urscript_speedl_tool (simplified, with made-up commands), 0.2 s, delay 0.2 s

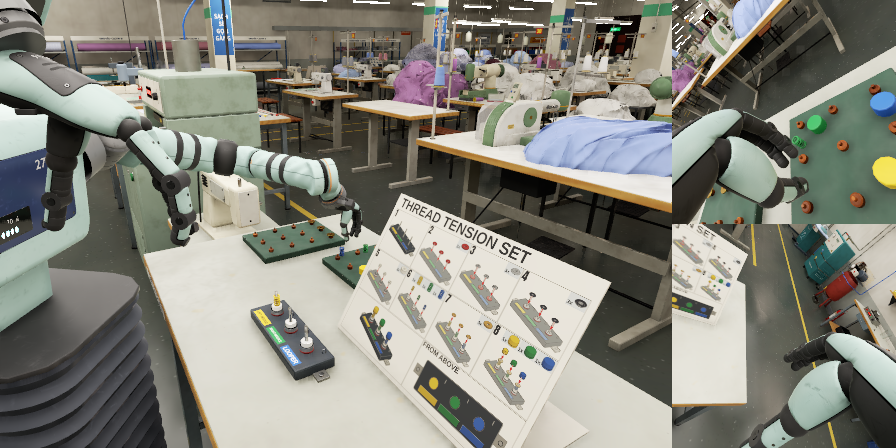R -154 112 292, 0 100 0, 99 0 -15, 81, tips 13 -10 103, 18 89 104, 3 90 105. L 32 440 1040, 2 100 2, -56 3 -83, 20, tips 13 -23 104, 20 -56 105, 6 -56 105. Base. Camera 1336, 0 37 93, 100 1 0

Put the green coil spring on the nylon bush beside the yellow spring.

right: speedl(in_tool([0.002, 0.001, 0.000, 0.00, 0.00, 0.00]), a=5)
right: rq_move(0)
right: set_thumb([0.000, 0.000, 0.000])
right: set_index([0.000, 0.000, 0.000])
right: set_middle([0.000, 0.000, 0.000])
left: speedl(in_tool([0.010, -0.127, 0.035, 0.02, -0.07, -0.65]), a=5)
left: rq_move(192)
left: set_thumb([0.000, 0.000, 0.000])
left: set_index([0.000, 0.000, 0.000])
left: set_middle([0.000, 0.000, 0.000])
set_base([0.000, 0.000, 0.00])
